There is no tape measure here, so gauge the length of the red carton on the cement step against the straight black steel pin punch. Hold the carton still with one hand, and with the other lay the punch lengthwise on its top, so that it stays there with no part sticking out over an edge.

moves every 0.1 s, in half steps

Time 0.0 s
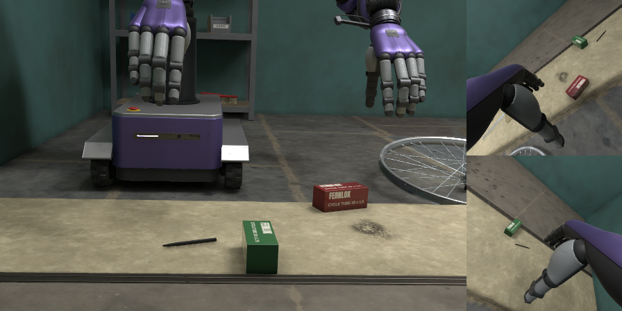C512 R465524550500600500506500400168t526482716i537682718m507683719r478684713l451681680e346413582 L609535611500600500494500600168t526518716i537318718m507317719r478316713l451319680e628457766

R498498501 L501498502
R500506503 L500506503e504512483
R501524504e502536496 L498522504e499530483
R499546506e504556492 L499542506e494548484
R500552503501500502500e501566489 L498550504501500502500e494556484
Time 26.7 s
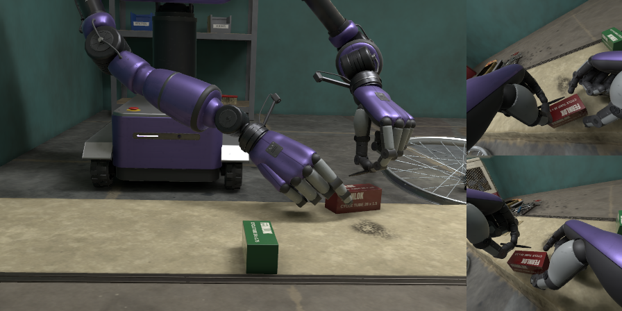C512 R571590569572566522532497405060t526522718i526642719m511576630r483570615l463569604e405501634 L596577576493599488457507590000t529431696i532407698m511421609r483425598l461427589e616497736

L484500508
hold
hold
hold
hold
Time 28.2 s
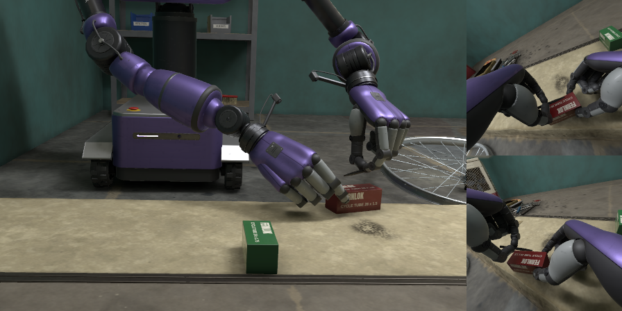C512 R571590569572566522531497405032t526541719i527623720m511576630r483570615l463568604e405501635 L594577577492599490457505590000t529431696i532407698m511421609r483425598l461427589e617497735

Rt501507498i501490498m500499494r500500495l501501495
R499498506r500500495
R499500506t501510498i501491498m500500494r500500495l501501496
R499502506m500500494r500501495l501501496
R500504503m500500494r500501495l501501496
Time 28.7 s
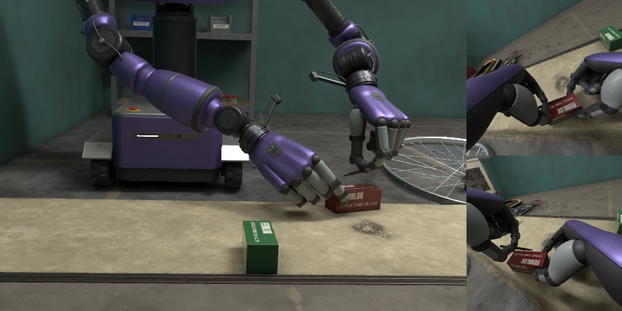C512 R571591569572566522531497405031t527541718i527621719m511576620r483571607l463570597e406501635 L594577577492599490457505590000t529431696i532407698m511421609r483425598l461427589e617497735

R498504504m500500495r499501495l501501496
R498506504m500500495r499501495l500501496
Rt499509499m500500495r499501495l500501496
Rm500501495r500501496l500501496
Rr500502497l500501497
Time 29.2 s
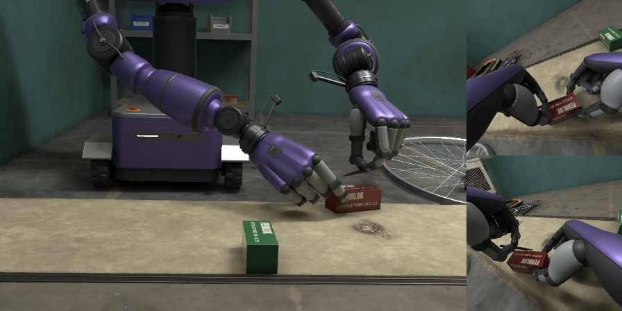C512 R571591569572566522532497405032t527540718i527621719m511576612r483572600l462572591e406501635 L594577577492599490457505590000t529431696i532407698m511421609r483425598l461427589e617497735

Rm500502497l500501498
Rm500502498r499503498
L497500500
L494506499
L487514497
L481524495
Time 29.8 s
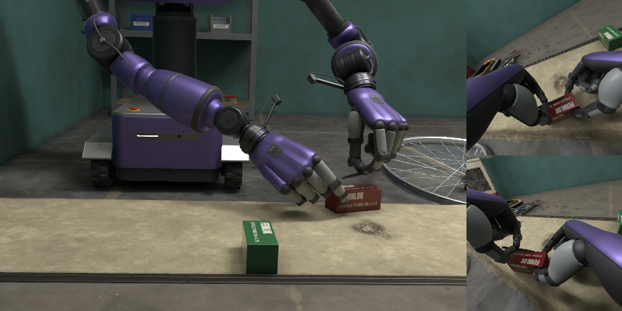C512 R571591569572566522532497405033t527540718i527621719m511578610r482574598l461573589e406501635 L592579577492599491457505590000t529431696i532407698m511421609r483425598l461427589e615498734

L476530494
L481528495
L489522496
L493520498
L497516500
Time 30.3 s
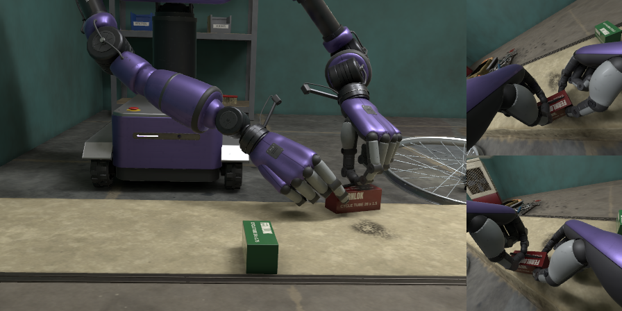C512 R571591569572566522532496405033t527540718i527621719m511578610r482574598l461573589e406501635 L588586576492599491457505590000t529431696i532407698m511421609r483425598l461427589e610503733

L501510502t502493497r499500500l501500500
L501504502
hold
hold
L501500502
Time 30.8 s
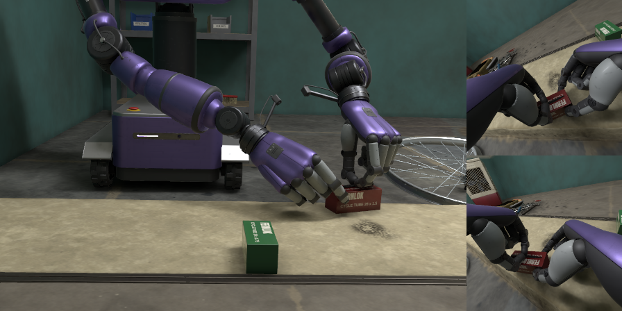C512 R571591569572566522532496405033t527540718i527621719m511578610r482574598l461573589e406501635 L588588576492599490457505590000t530432696i532407698m511421609r483425598l461427589e610503733

hold
Lt501496499i501505498
L500498500t499500500i500501500l500500501
Lt500502500i500498500l500500501
Lt500503500i500497500l501500500
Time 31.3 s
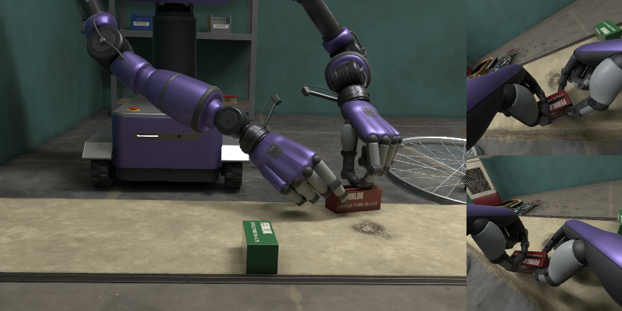C512 R571591569572566522532497405033t527540718i527621719m511578610r482574598l461573589e406501635 L588588576492599490457505590000t529433696i532406698m511421609r483425598l460427589e610503733

Lt500504500i499495500l501500500
Lt500508500i499491500m500501505r500501503l501501502
Rt498510498r500501499 Lt500512501i498487500m500502512r500501506l502505505
Lt500509500i498489500m500502515r500502506l501502506
Lm500501512r500503511l502503510
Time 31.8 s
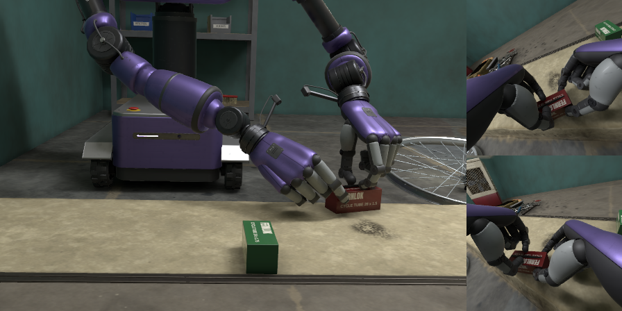C512 R571591569572566522532497405033t527540718i527621719m511578610r483575598l461573589e406501635 L588588576492599490457505590011t529445696i530391698m511424623r483427604l462430594e610503733

Lm500500504r500501507l501501508
Lm500500504r499499506l501501507
Lm500500504r500500504
Rt499505499i500496499 L501494502l501500503
Rt501500500i500499500l500500501 L501490502r500501502
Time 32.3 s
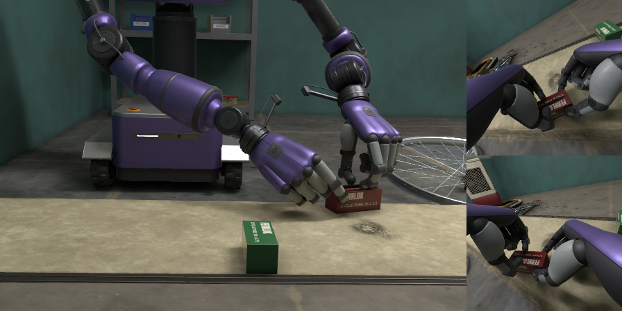C512 R571591569572566522532497405033t527540718i527621719m511578610r483575598l461573589e406501635 L589587576492599490457505590013t529446696i530390698m511424629r483428614l463431603e610503733

Rt500498500i500502500l500500501 L501480502m500499501r500501502
Rt500497500i500503500l501500500 L500472503r500501502
R495496504t499496500i500504500l501500500 L505458506
R490486500t499493500i500508500m500499505r500499503l501499503 L513446515e533472496
R482476497t499486500i500516500m500498512r501494506l502495505 L523436525e544458505
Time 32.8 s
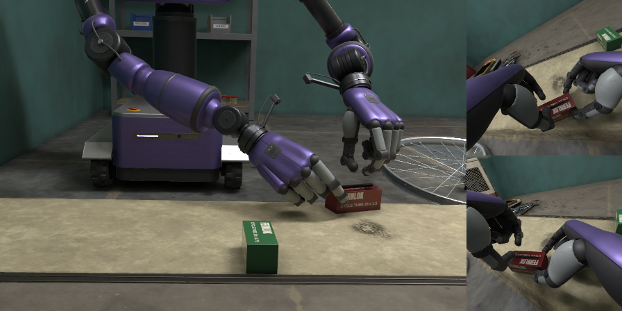C512 R570590568572566522531498405043t527534718i527629719m511578612r483574600l461572591e405502635 L590577578492599489457506590013t529446696i530390698m511424629r483429616l463431604e614500735

R473468496t499486500i499515500m500497513r500497510l501497509 L532430536e547450516
R465456495m500499512r500499506l501499505 L536428537e547446519
R456450495m500500508r499499504l501500503 L538430539e545444517
R447442489t500499500m500501506r500500504l501500503 L530440533e537452511
R437436487i500501500l500501505e412480435 L520458525e527466501
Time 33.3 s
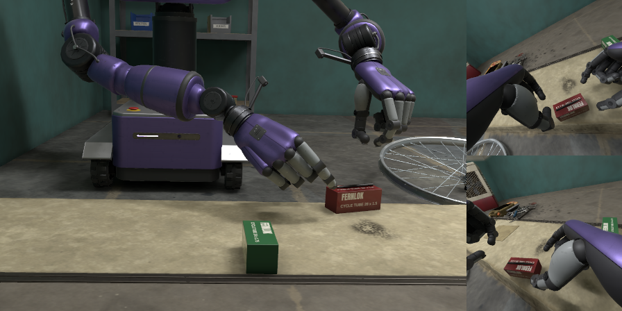C512 R560579566573566521529499404061t526521718i526641719m511576628r483570608l462569598e388507632 L599560586492599488457507590013t529446696i530390698m511424629r483429616l463431604e625485745

R430432485r500500504l500501505e409474430 L511478514e517484489
R430432485r500500504l500500503e413476442 L505492506e509496482
R442440486 Le505504481
R462456495r500500503l501499501
R481478503l501499501
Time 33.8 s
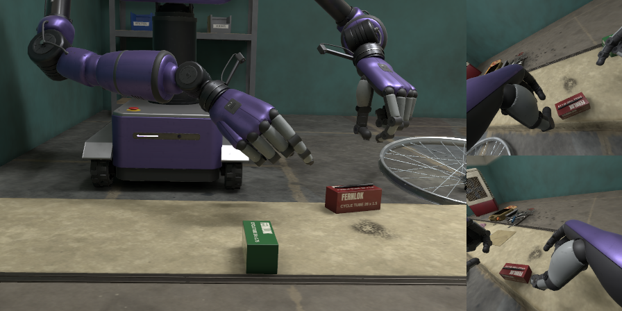C512 R543563561572567519529496404061t526521718i526642719m511576630r483571614l462569603e367505623 L600558588492599490457505590013t529446696i530390698m511424629r483429616l463431604e627482745

R494490505
hold
hold
hold
hold
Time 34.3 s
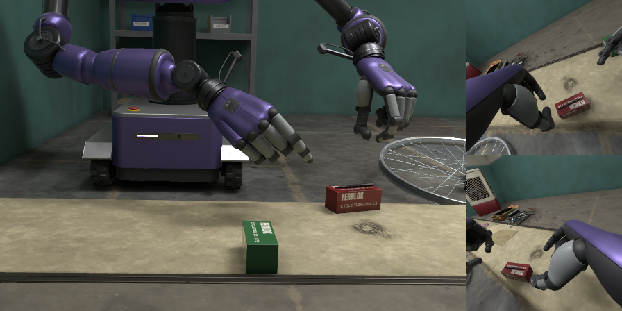C512 R543562562572566522531497405061t526521718i526642719m511576630r483570615l463569604e365503620 L600558588492599490457505590013t529446696i530390698m511424629r483429616l463431604e627482745

hold
hold
hold
hold
hold
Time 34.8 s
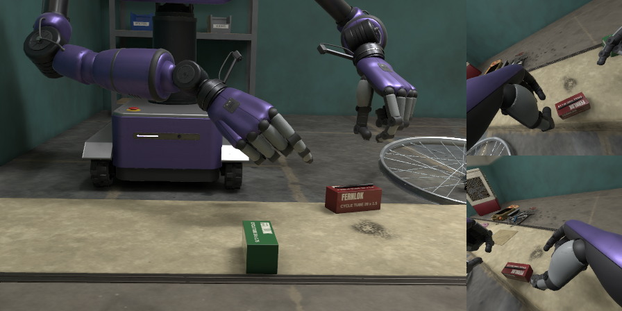C512 R543562562572566522531497405061t526521718i526642719m511576630r483570615l463569604e365503620 L600558588492599490457505590013t529446696i530390698m511424629r483429616l463431604e627482745

hold
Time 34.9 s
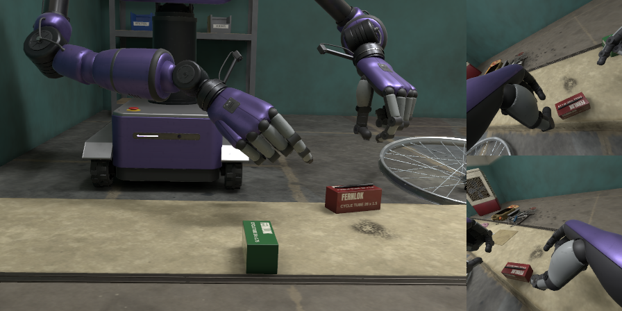C512 R543562562572566522531497405061t526521718i526642719m511576630r483570615l463569604e365503620 L600558588492599490457505590013t529446696i530390698m511424629r483429616l463431604e627482745

hold
hold
hold
hold
hold
R501498502
done
